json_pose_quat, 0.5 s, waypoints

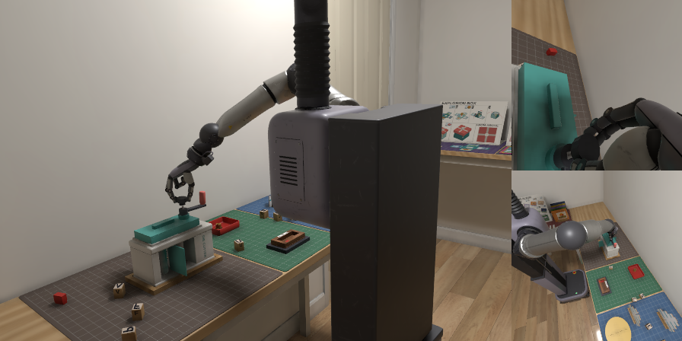R 536 -11 206, 0 2 -100, 72 69 2, 23, tips 13 20 105, 20 56 106, 5 56 105, -8 36 47. Base. Camera -437 639 552, 69 -68 -23, -71 -70 -5
{"arm": {"position": [0.536, -0.011, 0.206], "rotation": [0.002, -0.391, -0.921, -0.009], "gripper": 0.023, "thumb": [0.013, 0.020, 0.105], "index": [0.020, 0.056, 0.106], "middle": [0.005, 0.056, 0.105], "ring": [-0.008, 0.036, 0.047]}, "base": [0.000, 0.000, 0.000]}

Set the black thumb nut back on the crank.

{"arm": {"position": [0.536, -0.011, 0.200], "rotation": [0.011, -0.387, -0.922, -0.011], "gripper": 0.008, "thumb": [0.014, 0.035, 0.101], "index": [0.019, 0.047, 0.103], "middle": [0.005, 0.050, 0.103]}}
